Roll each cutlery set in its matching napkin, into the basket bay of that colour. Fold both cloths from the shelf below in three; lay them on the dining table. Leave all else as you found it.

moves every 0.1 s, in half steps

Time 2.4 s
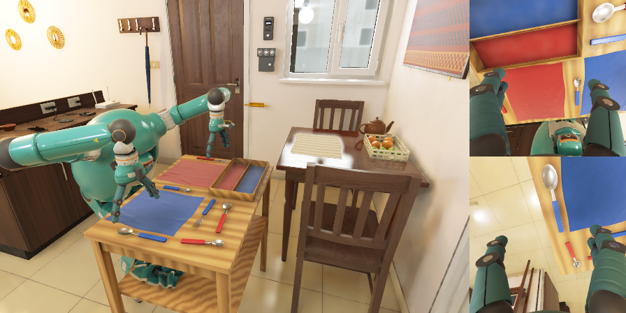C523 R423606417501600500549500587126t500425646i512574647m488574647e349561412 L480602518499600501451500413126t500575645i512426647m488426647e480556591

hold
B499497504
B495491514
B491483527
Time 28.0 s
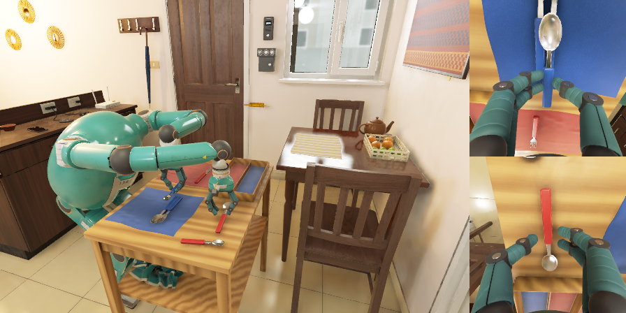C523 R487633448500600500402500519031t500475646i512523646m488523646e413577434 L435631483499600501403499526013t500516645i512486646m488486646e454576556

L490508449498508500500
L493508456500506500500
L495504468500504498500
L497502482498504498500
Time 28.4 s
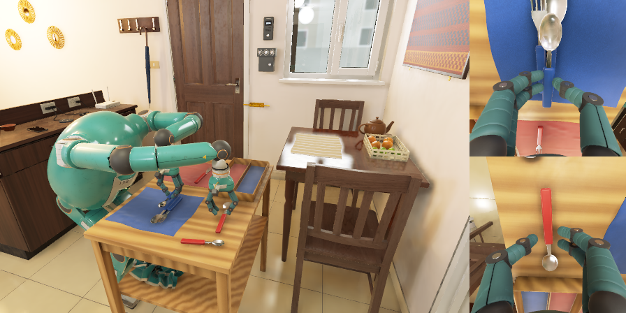C523 R487633448500600500402500519031t500475646i512523646m488523646e413577434 L433633474500600500405500530013t500516645i512486646m488486646e449577548

L497502492498502500500
hold
Lt500483492i500511496
hold
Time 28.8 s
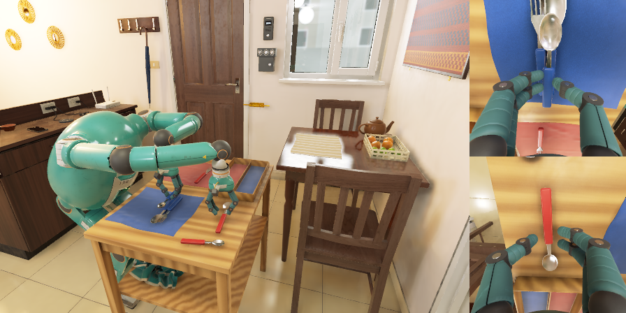C523 R487633448500600500402500519031t500475646i512523646m488523646e413577434 L433633474500600500405500531013t500516645i512486646m488486646e449577547

hold
R500502500
R500506500 L502504500
R500512502 L502510502
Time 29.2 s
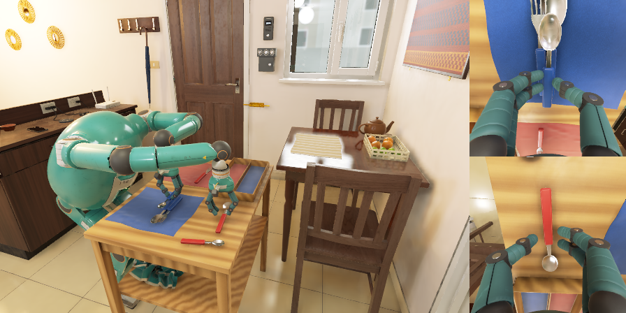C523 R487634448500600500402500519031t500475646i512523646m488523646e413577434 L433633474500600500405500531013t500515645i512486646m488486646e449577547

R502516502 L502512502
R502522502 L504514500
R500524500 L504516500
R500522500 L504516500
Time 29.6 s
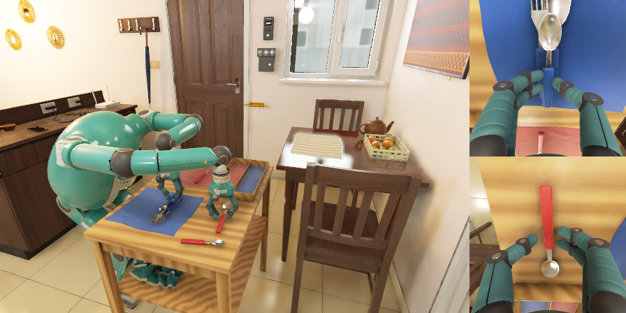C523 R487638448500600500402500519031t500475646i512523646m488523646e413579434 L434637474500600500405500531013t500515645i512486646m488486646e450579547

R500518500 L504514500
R500514502 L502510500
R500508500 L500506500
R500504500
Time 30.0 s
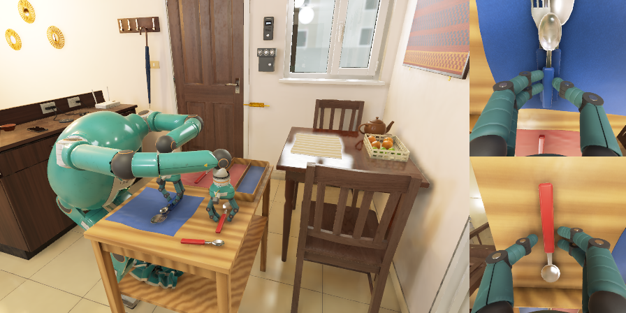C523 R487641449500600500402500519031t500475646i512523646m488523646e414581434 L434639474500600500405500531013t500515645i512486646m488486646e450580547

hold
hold
Rt500505500i500495500m500496500 Lt500492497i500506498m500506498
Lt500501500i500501500m500501500
Rt500505500m500496500 Lt500502500i500499500m500499500
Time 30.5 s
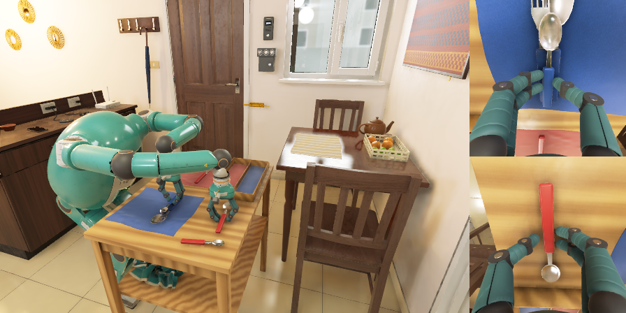C523 R487641449501600500402501519024t500479646i512520646m488520646e414581434 L434639474500600500405500531015t500517645i512485647m488485647e450581547

Rt500505500i500495500m500496500 Lt500502500i500497500m500497500
Rt500505500i500495500m500496500 Lt500503500i500496500m500496500
Rt500505500m500496500 Lt500506500i500492500m500492500
Rt500505500i500495500m500496500
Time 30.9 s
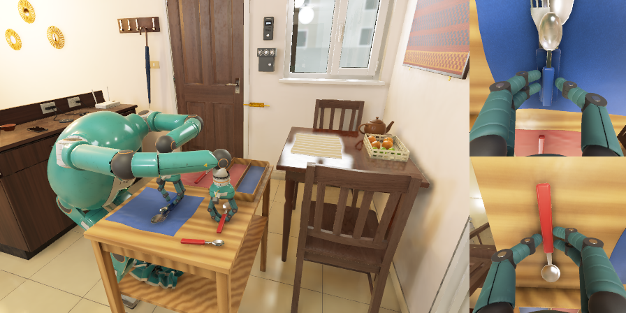C523 R487641449501600500402501519016t500483646i512516647m488516646e413581434 L434639474500600500405500531025t500522645i512480647m488480647e450581547

Rt500501500i500500499m500496500
Rt500504498i500498499m500498499 Li500498500
Rt500510496i500493498m500494498 Lt500501500
Rt500516493i500488496m500490496
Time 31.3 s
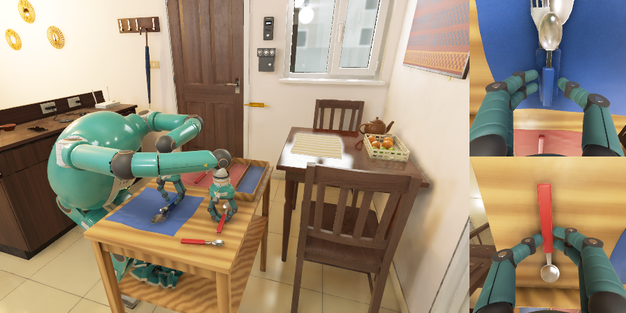C523 R487641449501600500402501519014t500484645i512515646m488515646e413581434 L434639474500600500405500531031t500524645i512477647m488477647e450581547

Rt500517493i500487496m500489496
Ri500487495m500488495
hold
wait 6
L500492502
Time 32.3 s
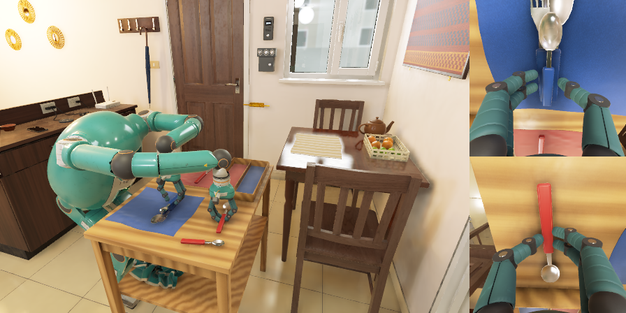C523 R487641449500600500402500519012t500485645i512514646m488515646e414581434 L434639474500600500405500531031t500525645i512477647m488476647e450581547

L500478504502498498500
L503460508502494498500
L505446516500488500500
L511448539500480500500
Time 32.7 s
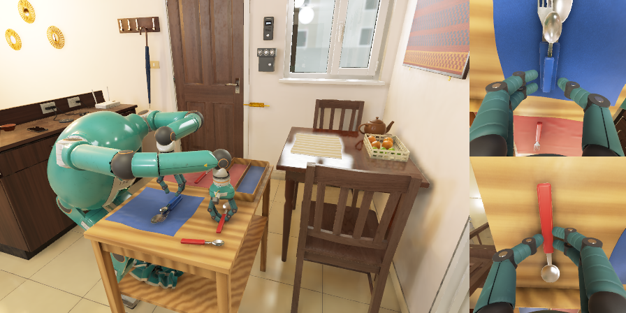C523 R487641449500600500402500519012t500485645i512514646m488515646e414581434 L435630476500600500403500526031t500525645i512477647m488476647e450576549

R500500500 L519460561500474500500e524470556
R500492500 L522470573500470500500
R500482500 L522478577500468500500
R496464500500502500500 L524484578500470502500
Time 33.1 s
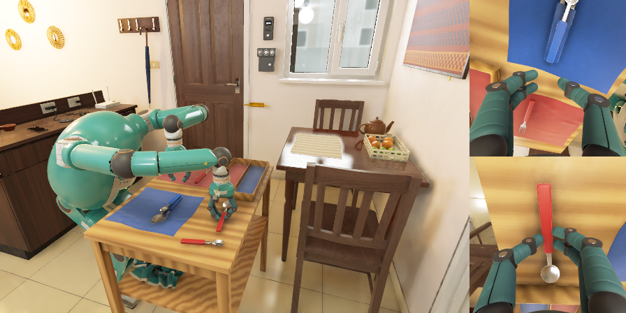C523 R487638449500600500402500520012t500485645i512514646m488515646e413580434 L440623493501600500400501501031t500525645i512477647m488476647e455571564

R490450505500504502500 L524486578500470502500
R475450520500504502500 L524488580502470500500
R459460539500504500500e478468472 L526490580502470500500
R450472548500504500500e474474470 L526492578500468500500
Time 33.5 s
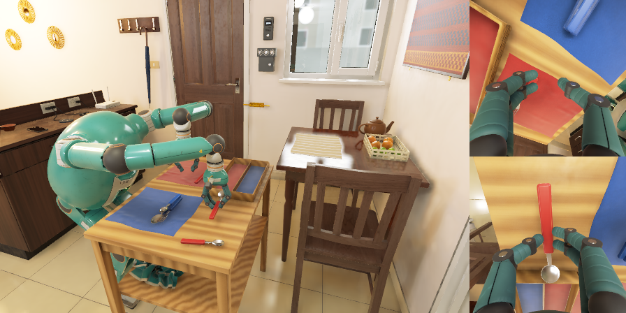C523 R482629453500600500403500522012t500485645i512514646m488515646e410574431 L445620509501600500402501481031t500525645i512477647m488476647e459570582

R450480554500504500500e476480476 L526494580500468502500
R452490558e485484485 L528494580502470502500
R457496562502502502500 L530494580502470500500
R461500567502504502500 L532494580500470500500
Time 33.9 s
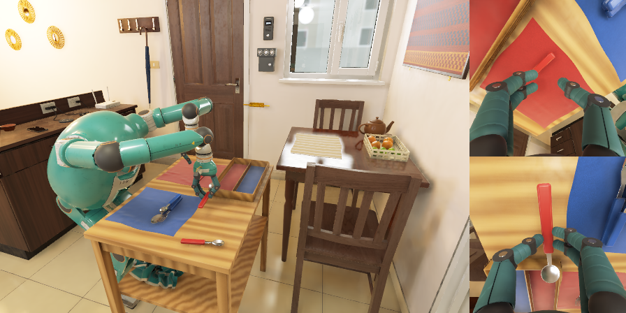C523 R470627467500600500403500525012t500485645i512514646m488515646e407571427 L452619529500600500411500455031t500525645i512477647m488476647e457569601

R465502569 L532496582500470500500e478492582
R469500571500502500500 L532496582500470500500
R469502571500502500500 L532496580500470500500
R473502570 L532498580502470502500
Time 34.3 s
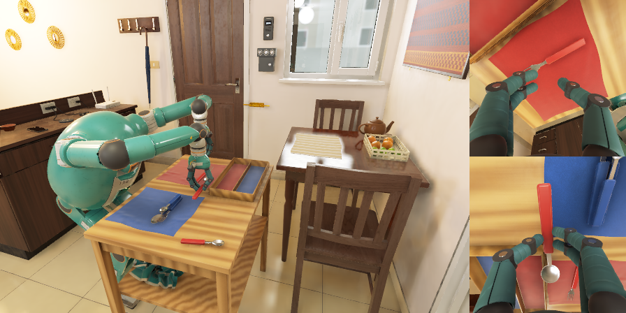C523 R463627483500600500404500527012t500485645i512514646m488515646e409570430 L459618547500600500423500436031t500525645i512477647m488476647e452568619

R476502572500502502500e518490531 L532498582502470500500
R478500574 L532500582500470500500
R478502574502502500500 L532500582500470500500
R482502574502502500500 L534500580500470500500
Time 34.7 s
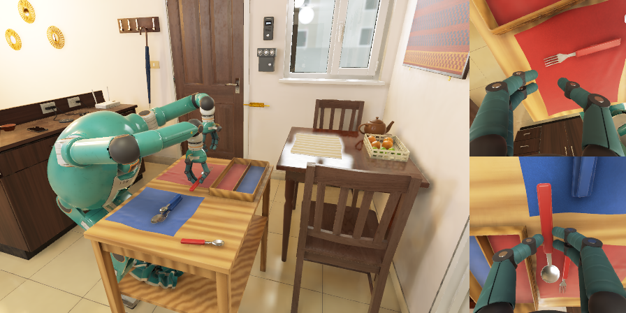C523 R458628499500600500404500528012t500485645i512514646m488515646e413569437 L466618566500600500440500420031t500525645i512477647m488476647e443568634

R484502574 L534500580500470500500
R484504575500502500500e522492550 L532500582500472500500
R484506575 L532500580500472500500
R488508575500502500500 L530500572502474500500
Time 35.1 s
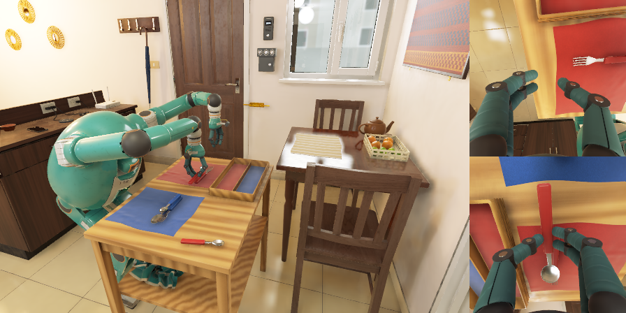C523 R454629516500600500404500529012t500485645i512514646m488515646e418568448 L473618583499600500460500409031t500525645i512477647m488476647e434568645

R492510575 L525500562502478500500
R492514575 L517500543500484500500
R492514573502502500500 L512500525500492500500
R495514567e513506557 L505500512
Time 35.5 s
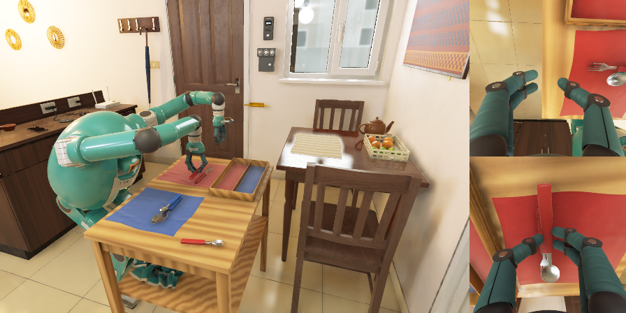C523 R452632532500600500405500531012t500485645i512514646m488515646e422570461 L477618592499600500469500405031t500525645i512477647m488476647e429568648

R498512556e508500552
R499508538500500500500 L500500500500498498500
R500504522
R499504510t500515494 L500500498500500500500
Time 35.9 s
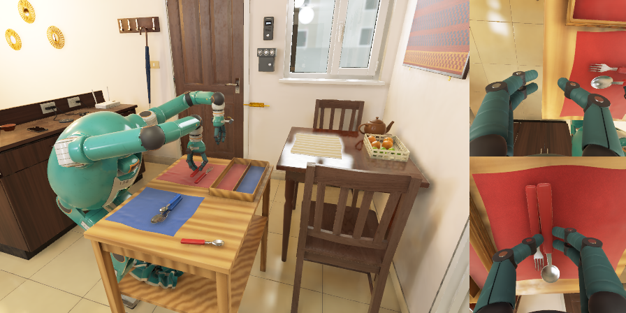C523 R452633540500600500405500531012t500485645i512514646m488515646e424571470 L477618592500600500470500405031t500525645i512477647m488476647e429568649

hold
R500500500
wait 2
R500502500
R500504500
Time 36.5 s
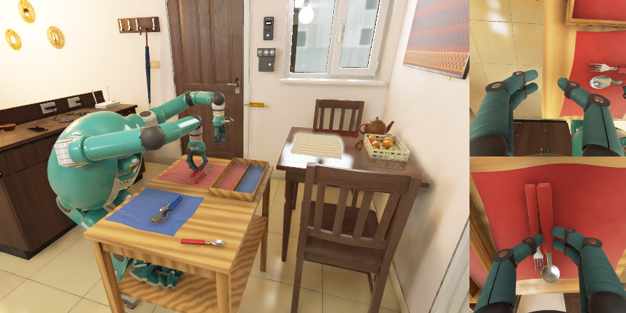C523 R452634540500600500405500531013t500485645i512514646m488515646e424571470 L477618592500600500469500405031t500525645i512477647m488476647e429568649

R500510500
R500514500
R500514500498502500500
R500514498
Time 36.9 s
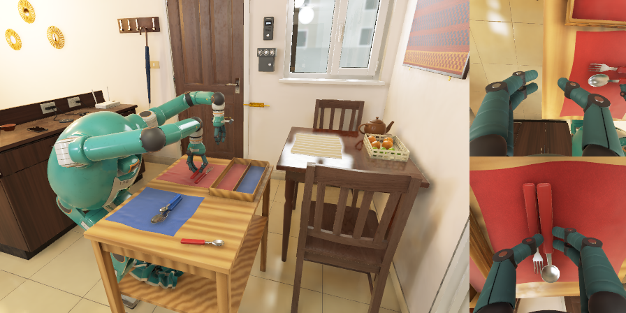C523 R452636540500600500405500531013t500485645i512514646m488515646e424572471 L477618592500600500469500405031t500525645i512477647m488476647e429568649

R500510498
R500506500
hold
hold
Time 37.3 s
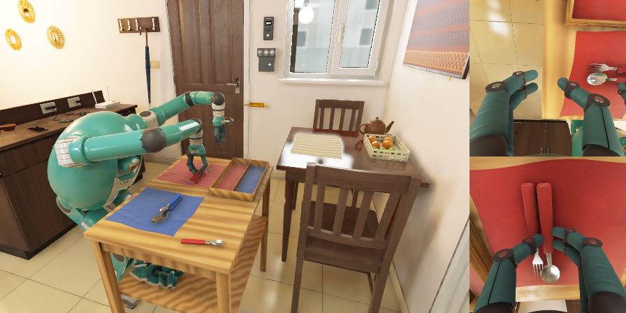C523 R452638540500600499405500532013t500485645i512514646m488515646e424573471 L477618592500600500469500405031t500525645i512477647m488476647e429568649

hold
Rt500507497i500493497m500494498
Rt500499500i500499500m500499500
Rt500498500i500502500m500502500
Rt500498500i500503500m500503500
